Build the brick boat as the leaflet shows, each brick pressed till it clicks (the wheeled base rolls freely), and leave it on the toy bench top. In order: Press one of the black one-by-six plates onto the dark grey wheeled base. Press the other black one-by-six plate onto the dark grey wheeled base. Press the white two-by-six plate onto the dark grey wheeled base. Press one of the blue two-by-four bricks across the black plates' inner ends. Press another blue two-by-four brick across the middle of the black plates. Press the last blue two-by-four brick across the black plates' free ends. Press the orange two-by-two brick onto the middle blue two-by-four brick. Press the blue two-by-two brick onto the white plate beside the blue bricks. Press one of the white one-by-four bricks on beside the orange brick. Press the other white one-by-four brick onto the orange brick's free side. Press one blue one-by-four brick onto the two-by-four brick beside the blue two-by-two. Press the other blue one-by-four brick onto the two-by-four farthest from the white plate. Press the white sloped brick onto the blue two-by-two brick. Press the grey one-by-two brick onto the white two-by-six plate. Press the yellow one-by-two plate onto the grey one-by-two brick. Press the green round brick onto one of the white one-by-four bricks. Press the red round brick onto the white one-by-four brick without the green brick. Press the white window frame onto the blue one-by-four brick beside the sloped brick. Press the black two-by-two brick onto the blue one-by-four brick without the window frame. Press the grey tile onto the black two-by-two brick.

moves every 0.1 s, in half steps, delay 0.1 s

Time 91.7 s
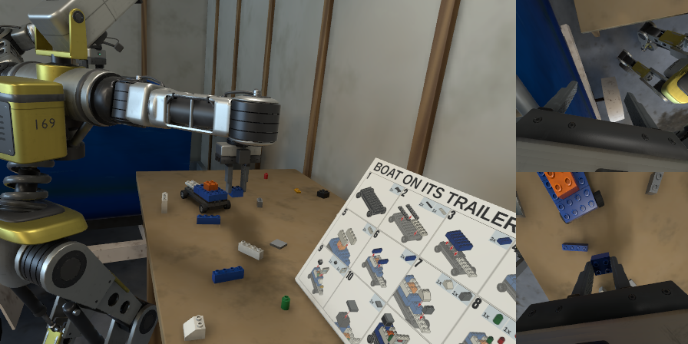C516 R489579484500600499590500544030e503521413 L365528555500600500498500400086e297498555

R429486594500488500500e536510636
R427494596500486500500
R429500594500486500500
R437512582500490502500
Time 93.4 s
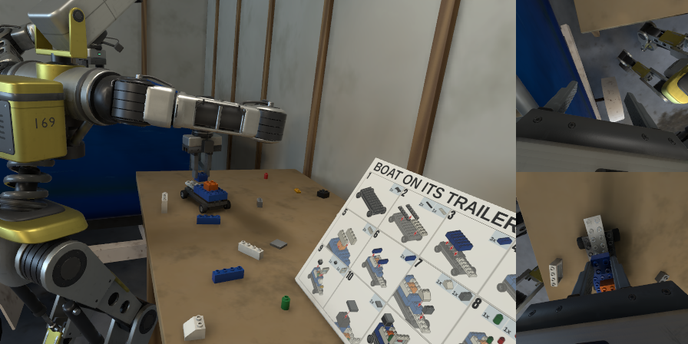C516 R462585522500600500580500559030e508530466 L365528555500600500498500400086e297497555

R500522498
R502516498
R502510496e502496496
R502506496
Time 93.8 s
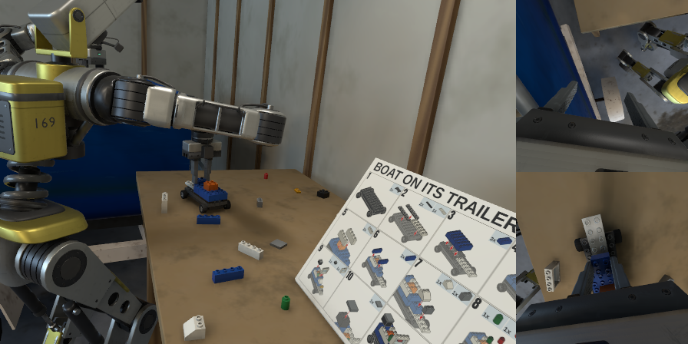C516 R462589521500600500580500560030e508531465 L365528555500600500498500400086e297497555

R500504500
R500502500
hold
hold
hold
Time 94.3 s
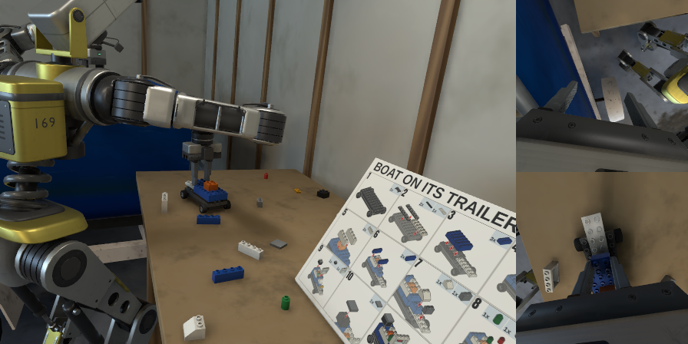C516 R462589521500600500580500560030e508531465 L365528555500600500498500400086e297497555

hold
R500504500
R500508500
R500514500
R502518500
R502522498
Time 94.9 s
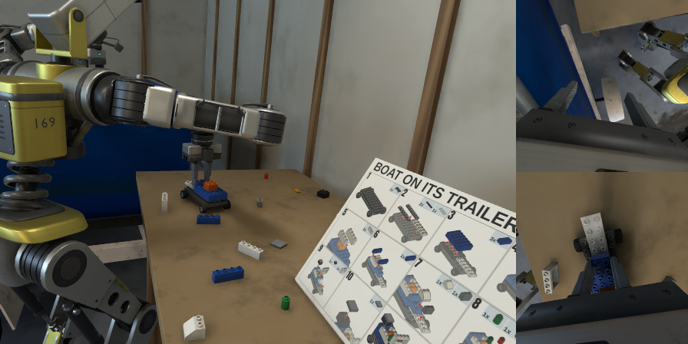C516 R462591521500600500580500560030e508532465 L365528555500600500498500400086e297497555

R502522496
hold
hold
hold
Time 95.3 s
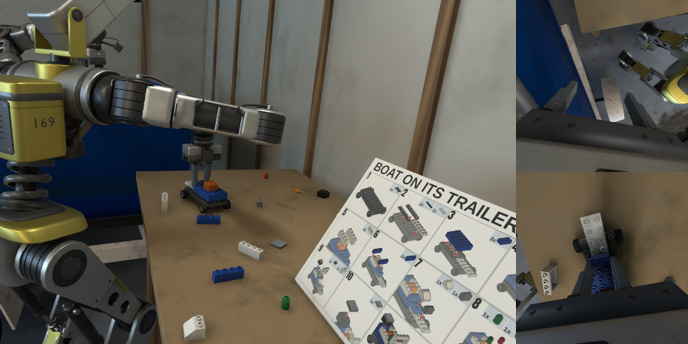C516 R462591521500600501580499560030e508532465 L365528554500600500498500400086e297497555

R502512498
R500504500498500500513
R500502500
hold
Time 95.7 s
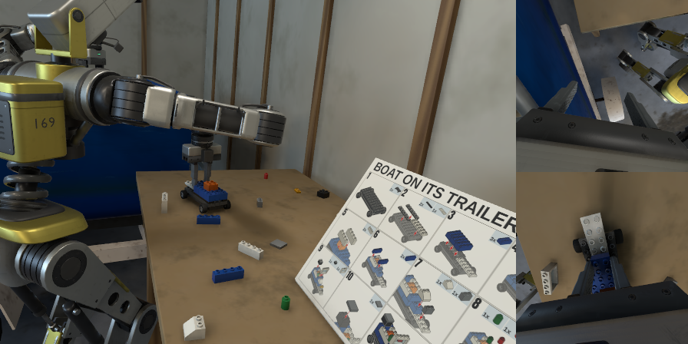C516 R462591521500600500580500560043e508532465 L365528555500600500498500400086e297497555

hold
hold
hold
R500472500
R504446492500504500540
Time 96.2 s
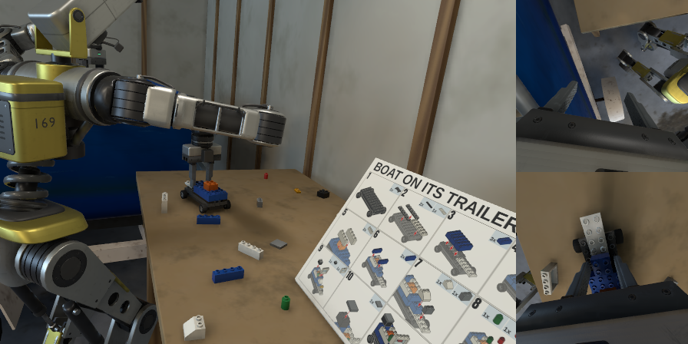C516 R462591521500600500580500560043e508531465 L365528555500600500498500400086e297497555

R522440461500518500540
R540448428500534500528
R553468405500544500500
R556490395498548500500
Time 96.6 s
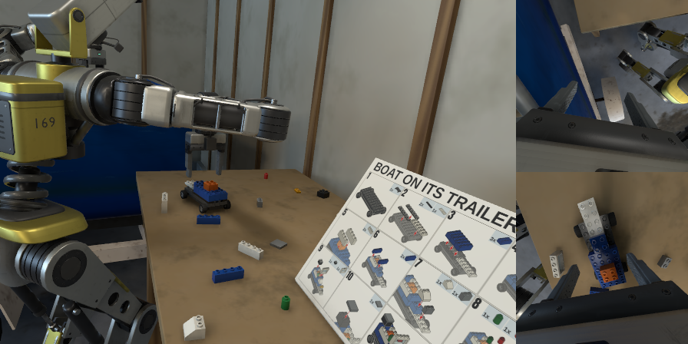C516 R466579513500600500588500548086e510527455 L365528555500600500498500400086e297497555

R558504390498550500500
R558512390500552500500
R558516392500550500500
R560518392498550500500e430474360
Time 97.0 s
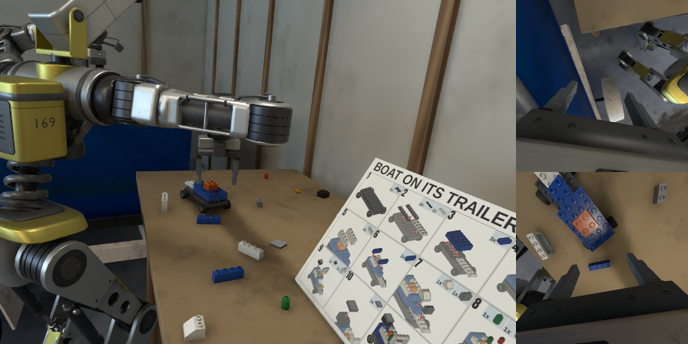C516 R479579489500600500599500512086e506522422 L365528555500600500498500400086e297497555

R560520392498550500500e417476375
R558524392500550500500e405476389
R558526392500548498500e407474413
R556526397498546498500e416478433
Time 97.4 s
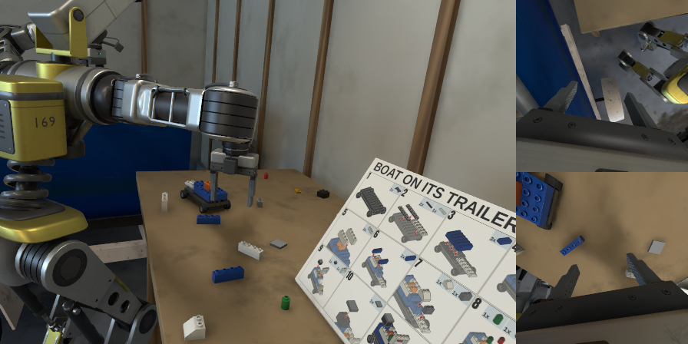C516 R491584465500600501596501474086e488517394 L365528555500600500498500400086e297497555

R549526411500542500500e431484452
R540526426500534500500e450490471
R527518448498522500500e471494484
R516512469498514500500
